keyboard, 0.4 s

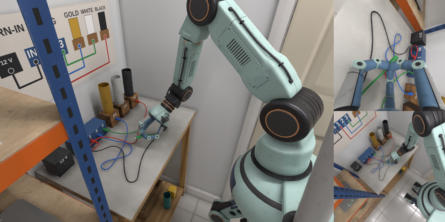R -101 558 617, -65 61 -45, -75 -40 53, 1, tips 0 -9 133, 5 3 130, -8 7 133. Base. Camera 627, 0 57 82, 100 0 0

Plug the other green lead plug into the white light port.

> a9 r1 w65 e16 j1 x1 thumb 0 4 -3 index -4 -2 -3 middle 5 -3 -4
